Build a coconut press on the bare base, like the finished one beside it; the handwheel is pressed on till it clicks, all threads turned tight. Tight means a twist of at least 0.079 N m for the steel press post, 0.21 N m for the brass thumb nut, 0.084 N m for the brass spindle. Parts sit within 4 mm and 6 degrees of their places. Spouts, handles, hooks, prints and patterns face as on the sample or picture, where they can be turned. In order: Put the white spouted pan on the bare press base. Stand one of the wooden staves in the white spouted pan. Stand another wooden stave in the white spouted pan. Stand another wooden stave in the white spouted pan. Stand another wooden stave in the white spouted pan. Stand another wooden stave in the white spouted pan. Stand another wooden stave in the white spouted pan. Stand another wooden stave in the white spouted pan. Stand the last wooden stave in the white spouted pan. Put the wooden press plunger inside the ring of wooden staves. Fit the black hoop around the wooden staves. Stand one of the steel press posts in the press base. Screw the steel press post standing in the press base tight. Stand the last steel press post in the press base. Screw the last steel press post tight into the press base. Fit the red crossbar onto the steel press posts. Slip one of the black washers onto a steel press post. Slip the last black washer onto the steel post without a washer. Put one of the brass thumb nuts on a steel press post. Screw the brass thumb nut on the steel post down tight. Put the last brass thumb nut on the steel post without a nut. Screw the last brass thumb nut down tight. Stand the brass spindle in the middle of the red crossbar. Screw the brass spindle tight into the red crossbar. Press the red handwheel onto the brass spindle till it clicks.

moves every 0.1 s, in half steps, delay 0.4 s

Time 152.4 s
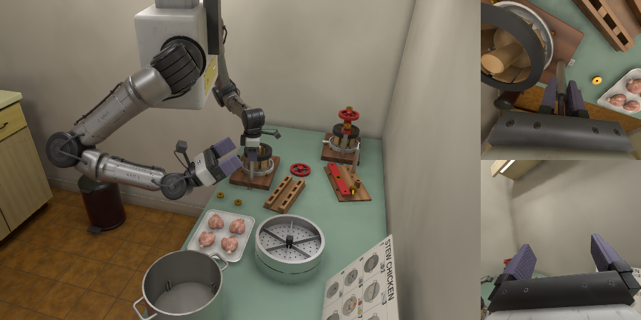C533 R495624453585450520518491402094e379632467 L510702563500600500476500403018e486659641

L500500500500608500500
L500500500500608500500e562468501
L500500500500608500500
L500500500500606500500
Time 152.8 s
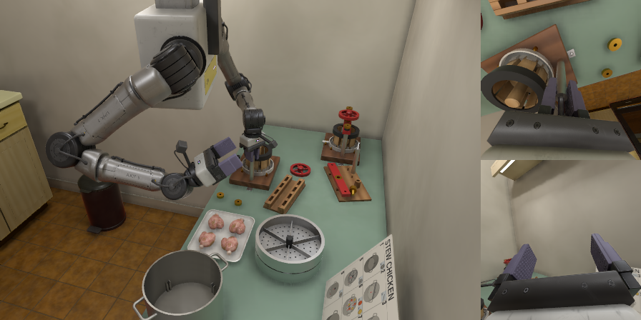C533 R495625453585450520518491402094e379632467 L510702563500600500412500452018e499653644

L500500500500606500500
L500500500500608500500
L500500500500608500500
L500500500500608500500
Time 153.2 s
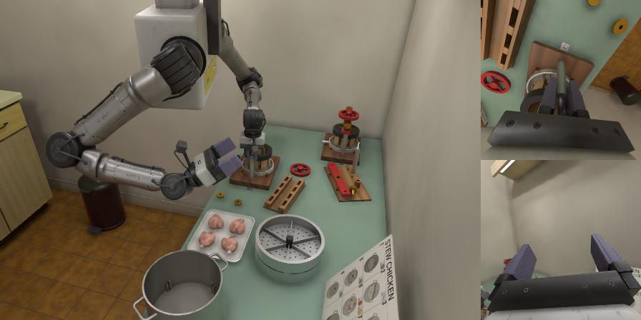C533 R495624453585450520518491402094e379633467 L510702563500600500405500532018e512646644

L500500500500608500500
L500500500500610500500
L500500500500608500500e554460474
L500500500500608500500
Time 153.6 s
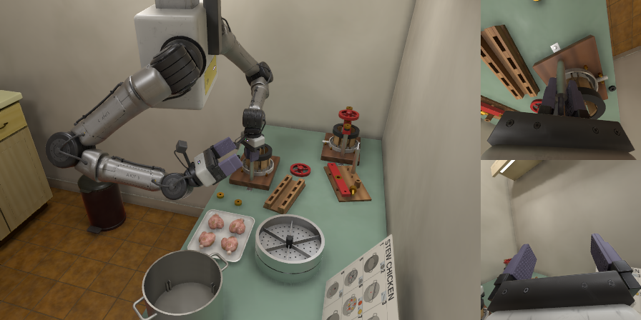C533 R495624453585450520518491402094e379633467 L510702563500600500458500591018e523639642

L500500500500608500500
L500500500500608500500
L502500499500608500500
L502500499499608498500
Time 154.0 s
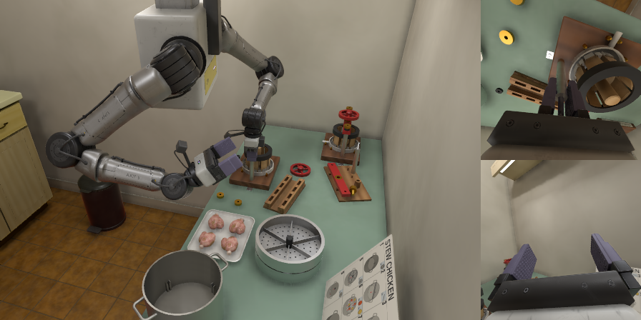C533 R495624453585450520518491402094e379633467 L509702563499600500538500592018e534631637

L500500500499602498510
L500500500500566500509
L500500500500528500500
hold
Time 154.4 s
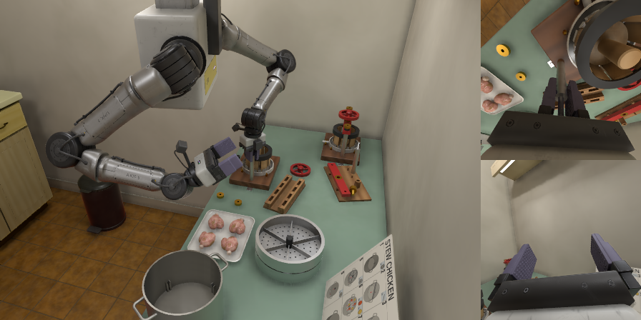C533 R495625453585450520518491402094e379633467 L509702563500600500594500534018e545621628

hold
hold
hold
hold
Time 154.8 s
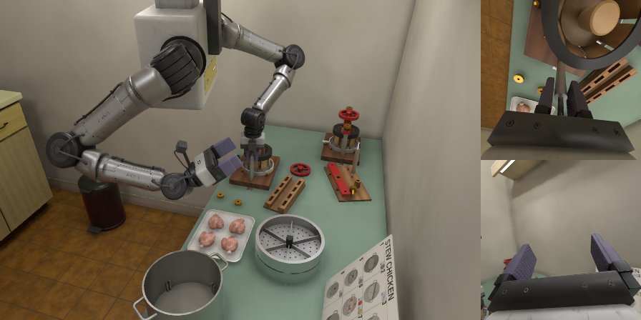C533 R495624453585450520518491402094e379633467 L509702563500600500600500493028e549617623

L502500499500454500500
L502500499500410500500
L498500501500394500500
L500500500500392500500
L500500500500392500500
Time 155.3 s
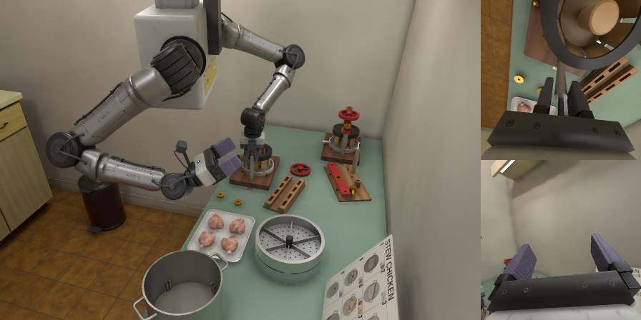C533 R495624453585450520518491402094e379632467 L510702562500600500600500507027e547619625

L500502500502392499500
L498502501502392499500
L500500500499392498500
L500500500499392498500
